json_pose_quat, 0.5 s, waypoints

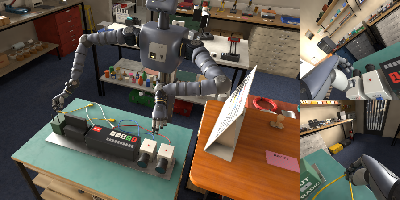R 564 -519 40, 59 39 -71, 55 -84 0, 0, tips 15 40 125, 25 48 125, 8 52 126, -10 43 56, -22 42 51. L 558 207 202, 32 13 -94, -87 -36 -34, 28, tips 15 -25 125, 24 -69 126, 6 -69 125, -10 -41 66, -21 -39 59. Base. Camera 1264 497 979, -72 -34 -60, -45 89 4
{"right": {"position": [0.564, -0.519, 0.040], "rotation": [0.110, -0.886, -0.265, -0.365], "gripper": 0.000, "thumb": [0.015, 0.040, 0.125], "index": [0.025, 0.048, 0.125], "middle": [0.008, 0.052, 0.126], "ring": [-0.010, 0.043, 0.056], "little": [-0.022, 0.042, 0.051]}, "left": {"position": [0.558, 0.207, 0.202], "rotation": [0.144, -0.820, 0.545, -0.096], "gripper": 0.028, "thumb": [0.015, -0.025, 0.125], "index": [0.024, -0.069, 0.126], "middle": [0.006, -0.069, 0.125], "ring": [-0.010, -0.041, 0.066], "little": [-0.021, -0.039, 0.059]}, "base": [0.000, 0.000, 0.000]}

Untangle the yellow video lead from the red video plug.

{"right": {"position": [0.574, -0.514, 0.035], "rotation": [0.109, -0.886, -0.264, -0.365], "thumb": [0.017, 0.063, 0.116], "index": [0.021, 0.039, 0.121], "middle": [0.005, 0.040, 0.120], "little": [-0.021, 0.042, 0.051]}, "left": {"position": [0.557, 0.207, 0.202], "gripper": 0.029, "little": [-0.022, -0.039, 0.059]}}
